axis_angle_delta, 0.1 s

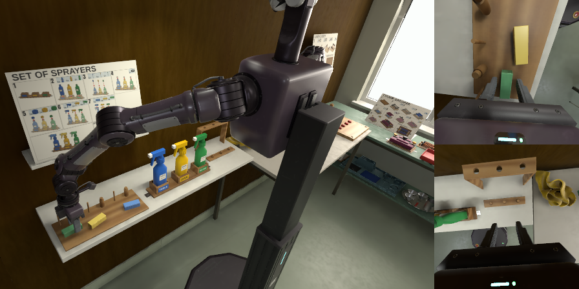R 413 -298 1053, 18 0 -98, -1 -100 0, 40. L 430 561 837, 0 0 -100, -100 -5 0, 42. Base. Camera -351 731 1691, 55 -65 -53, -70 -70 13

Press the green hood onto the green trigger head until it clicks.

right position: 0.0 0.0 0.0
left position: 0.0 0.0 -1.0; rotation: -0.09 -0.04 -1.00 0.5
base: 0.0 0.0 0.0
